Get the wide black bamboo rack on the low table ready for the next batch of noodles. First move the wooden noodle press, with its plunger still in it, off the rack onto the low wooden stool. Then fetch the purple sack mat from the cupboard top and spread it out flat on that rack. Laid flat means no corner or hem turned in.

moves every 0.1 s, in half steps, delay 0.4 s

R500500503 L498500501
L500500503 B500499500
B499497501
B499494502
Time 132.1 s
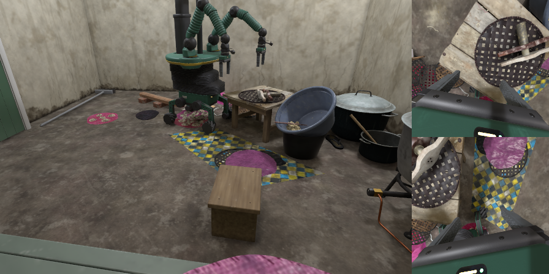C526 R535607760500600500448500415110e494478791 L619601828500600500449500414110e561491864

B499492503
B499492503
B499494502
B499496501
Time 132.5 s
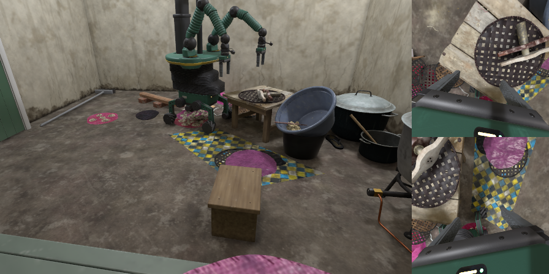C526 R535607759500600500448500414110e493478790 L619601828500600500449500414110e560492863

hold
hold
hold
B500500500
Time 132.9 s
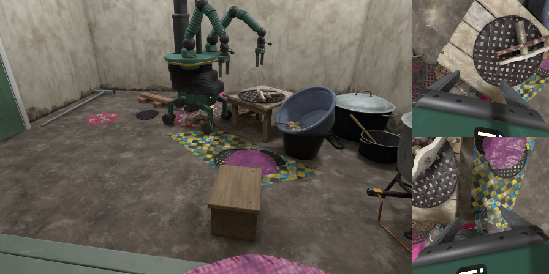C526 R533607757500600501449501414110e492478788 L617601826500600500450500414110e558491862

B500499500
B500498500
B500498501
B499498501
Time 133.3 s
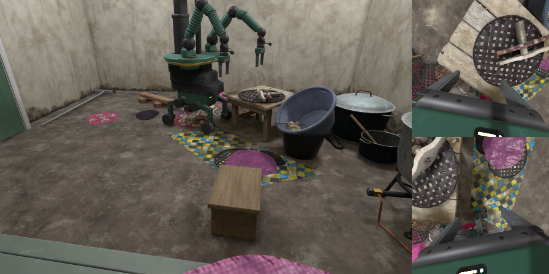C526 R533607757500600500449500414110e492478788 L617601826500600500450500414110e558492862

B499497501
B499497501
B500497501
B500497500
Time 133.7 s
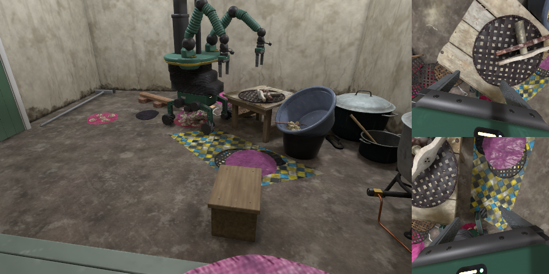C526 R533607757500600500449500414110e491478787 L616601826500600500450500414110e558492861

B499497500
B499497501
B499497501
B499497501
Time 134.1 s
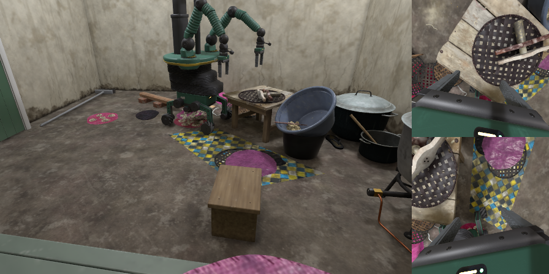C526 R532607756500600500449500414110e491478786 L615601825500600500450500413110e557492860

B499496501
B499496501
B499496501
B499495502
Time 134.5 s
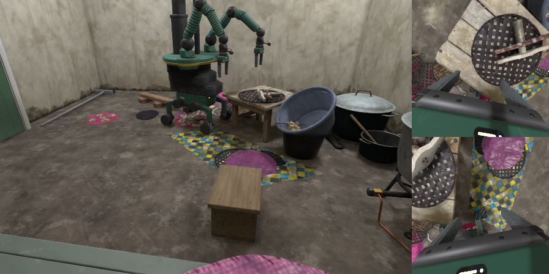C526 R531607755500600500450500414110e490478784 L614601824500600500450500413110e556492859

B499494503
B499493503
B500500500
hold
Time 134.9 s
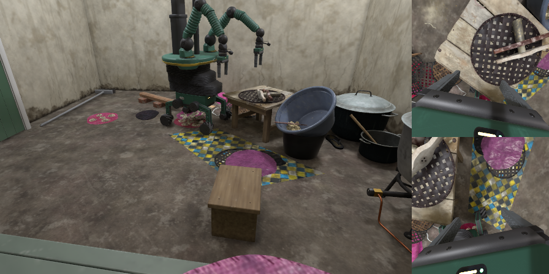C526 R531607754500600500450500413110e490479783 L613601824500600500451500413110e555492857

hold
hold
hold
hold
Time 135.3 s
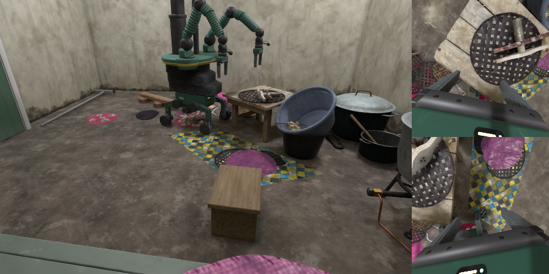C526 R530608753500600501450501413110e489479782 L613601823500600500451500413110e555493857

hold
hold
hold
hold
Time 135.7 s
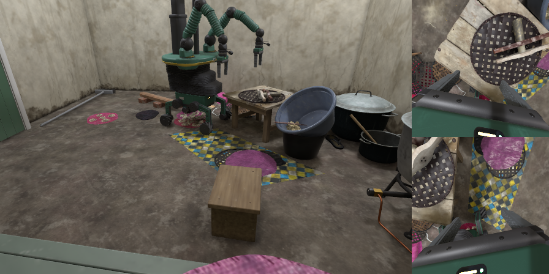C526 R530608753500600500450500413110e489479782 L613601823500600500451500413110e554493857

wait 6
B500501500
B500503499
B501505498
B501505498
B500500500
B500496500
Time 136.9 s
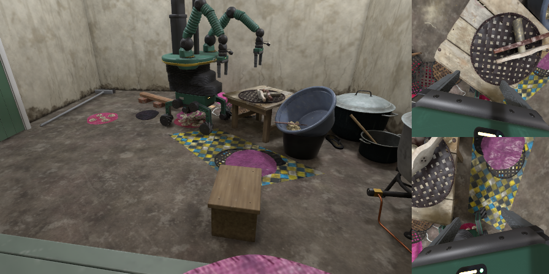C526 R531608754500600500450500413110e490479782 L613601824500600500451500413110e555493857

B500490498
B501480497
B502468496
B503458494
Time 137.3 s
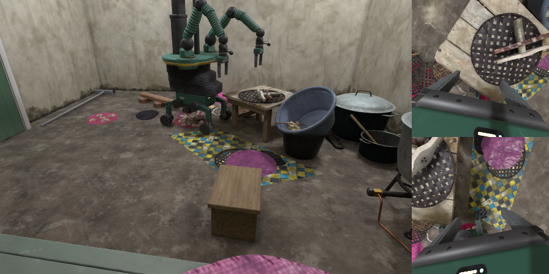C526 R531608754500600500450500413110e490479783 L613601824500600500451500413110e555492857

B504450493
B504444492
B504439490
B504436490
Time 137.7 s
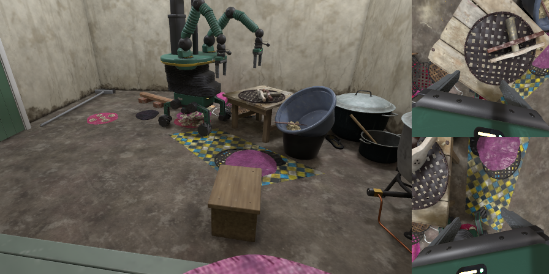C526 R524607742500600500449500414110e483479771 L608602811500600500449500414110e549493844

B504434490
B504434489
B504435489
B504438490
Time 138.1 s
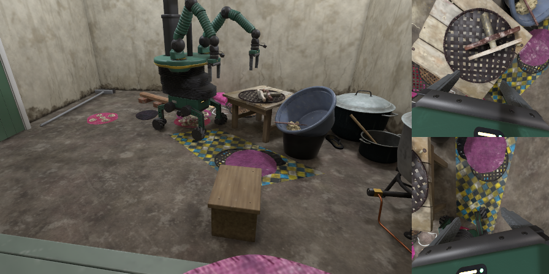C526 R509608716500600500446500416110e469479746 L595601783500600500447500415110e538493818

B504443491
B504449492
B503456493
B502465494
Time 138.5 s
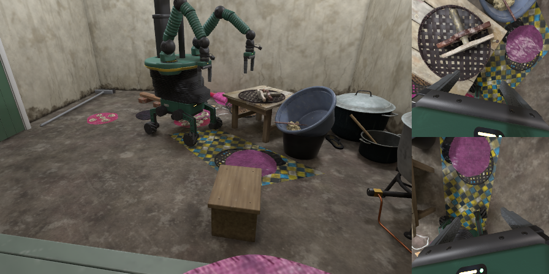C526 R492608689500600500444500417110e453479721 L579601753500600500444500417110e524493791

B502474496
B501484498
B502494499
B510499501
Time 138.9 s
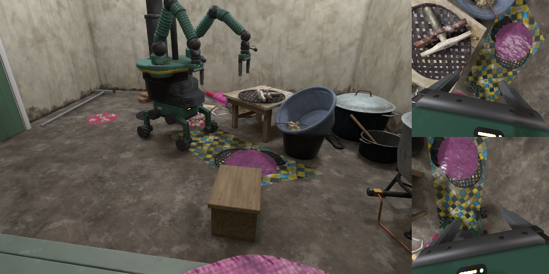C526 R480608671500600501442501419110e442479704 L568601732500600501442501418110e514493772

B524498505
B539495508
B549493509
B554493510
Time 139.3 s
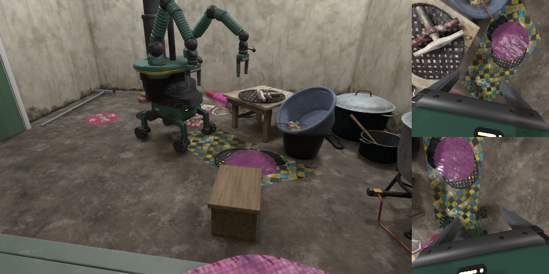C526 R478607667500600500442500419110e441479699 L567601728500600500442500418110e513493767

B552494510
B546495509
B534496507
B519498504
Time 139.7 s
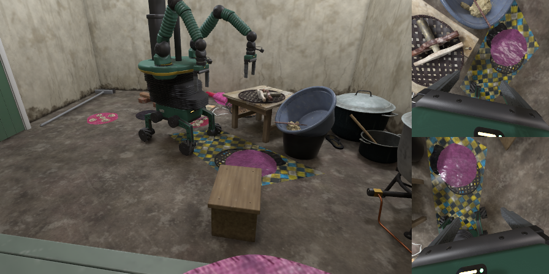C526 R494608656500600500443500418110e453479690 L581602719500600500444500417110e523493759

hold
hold
hold
hold
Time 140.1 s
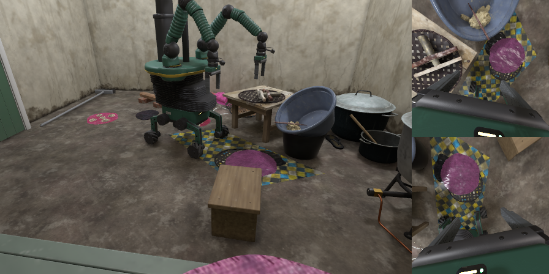C526 R510608646500600501446500416110e469479677 L596602711500600500446500416110e539493748

hold
hold
L507504512500496500494
L518512529500492500488
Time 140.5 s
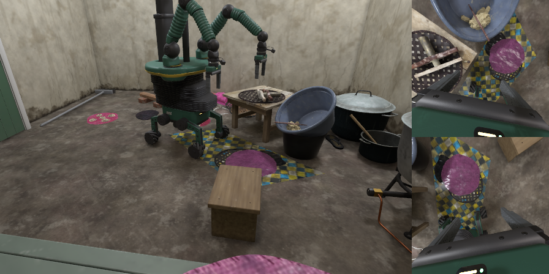C526 R510607646500600500446500416110e471479676 L596601711500600500446500416110e540492748

L531524552500486500500
L542532569500480500494
L551540580500476500500
L554542584499474498495
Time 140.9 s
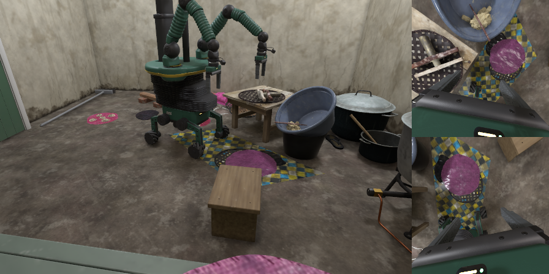C526 R510608646500600500446500416110e471479676 L598603714500600500449500414098e541493748

L556542586499474498500
L557542588500474500494
L556542586502474499500
L556542586500474497494
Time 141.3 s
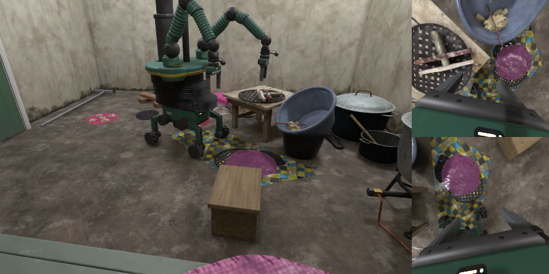C526 R510608646500600500446500416110e471479676 L606610727499600500461500408087e546496751

L556542586500474497500
L556542586499476498497
L552540581500476500500
L547536575502478499500
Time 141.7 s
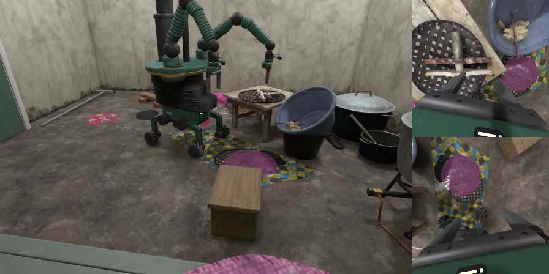C526 R510608646500600500446500416110e471479676 L620621748500600500482500402075e558507759

L536528558500482497500
L524516537500488497500
L511506517
hold
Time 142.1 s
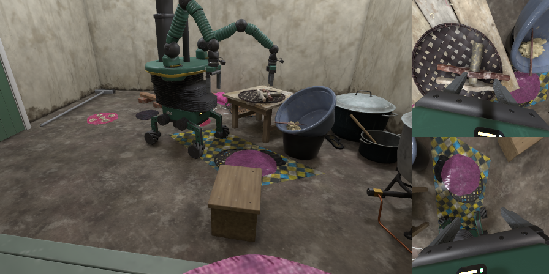C526 R510607646500600500446500416110e471479676 L631630765499600500499500400072e566519767

hold
hold
hold
hold
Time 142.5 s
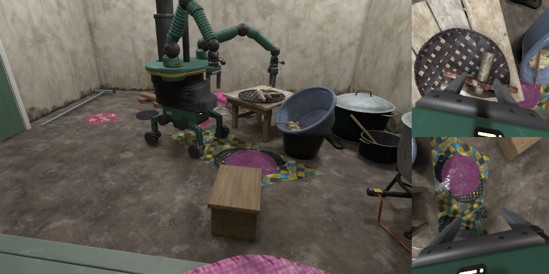C526 R510607646500600500446500416110e471479676 L635633770500600500505500400072e568524769

L499492498
hold
hold
L497496500
hold
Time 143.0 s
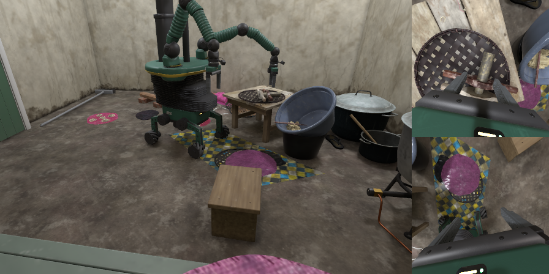C526 R510607646500600500446500416110e471479676 L635633770500600500505500400072e568523769

hold
L498504497
L497514492500502500494
L495528491
L495538491500502500500
L494550489499502498500
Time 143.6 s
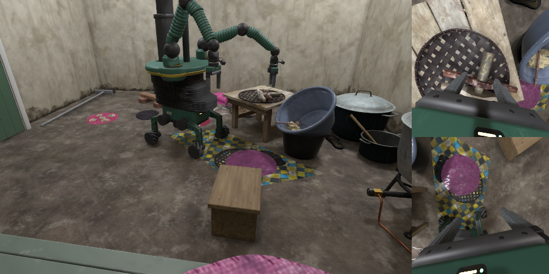C526 R510607646500600500446500416110e471479676 L635633770500600500505500400072e568523769

L494558489499502498496
L492558493500502500500
L492550496
L492538499
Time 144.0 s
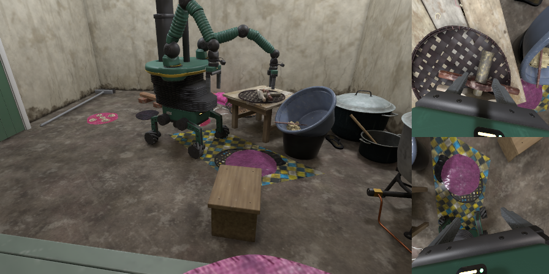C526 R510607646500600500446500416110e471479676 L634640768500600500503500400066e569528768

L493528501
L496518501
L496510501
L497502500
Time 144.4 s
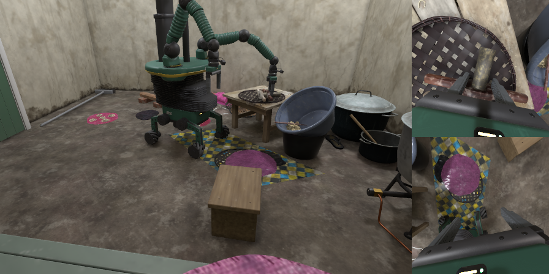C526 R510607646500600500446500416110e471479676 L632652767499600500502500400062e571536768

hold
L497496500500500500460
L497496500500500500460
L500496500500500500460
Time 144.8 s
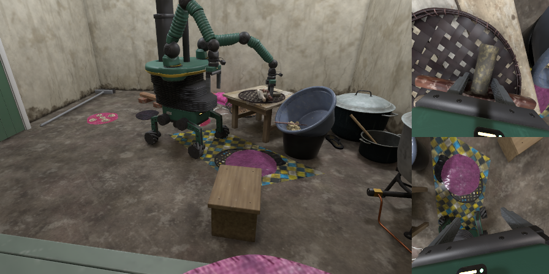C526 R510607646500600500446500416110e471479676 L632657767500600500502500400062e571538768

L500496500499500498460
hold
hold
hold
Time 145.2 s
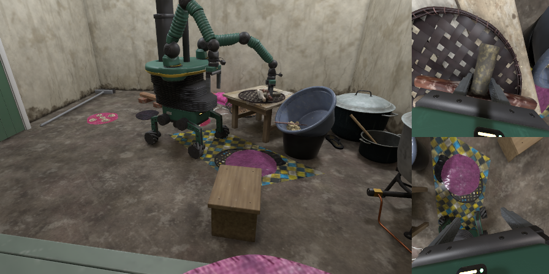C526 R510607646500600500446500416110e471479676 L632657767500600500502500400041e571538768

L500496500502500499500
hold
hold
L500488500500500500500
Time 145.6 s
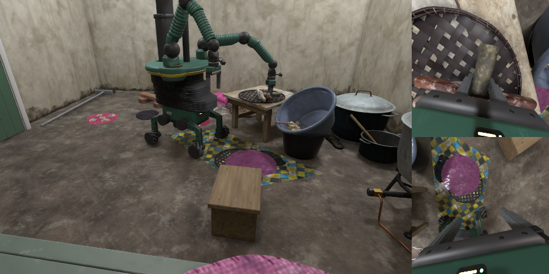C526 R510608646500600500446500416110e471479676 L632657767500600499502499400041e571538768

L497476500500500503500
L497456500501500504500
L493438498501502507500
L485424491500508510500
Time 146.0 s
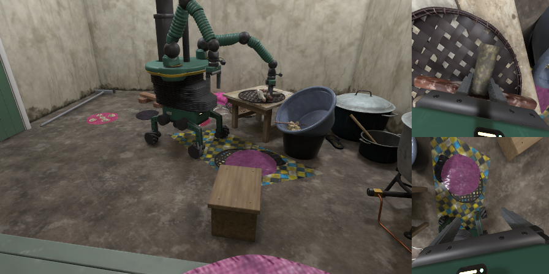C526 R510608646500600500446500416110e471479676 L632656767500600500502500400041e571538768

L476420483502514512500
L466418473503522513500
L454418465504528515500
L449418461505530516500
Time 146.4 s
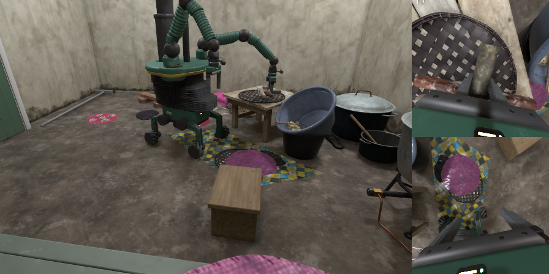C526 R510607646500600500446500416110e471479676 L630646766496600500500500400041e570531767

L448418460505532516500
L446418461504534517500
L445418460504532517500
L449422461505530516500
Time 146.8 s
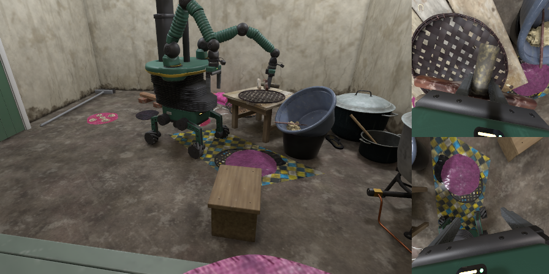C526 R510608646500600500446500416110e471479676 L622630760487599505481502402041e566520763

L455428466504528515500
L464444475503522510500
L476462483502514509500
L488480492
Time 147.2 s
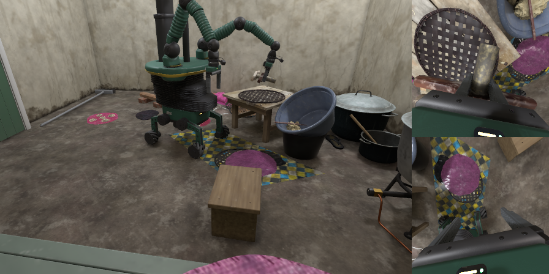C526 R510608646500600500446500416110e471479676 L613617753479597511461502408041e561512759

hold
L497494500
hold
hold
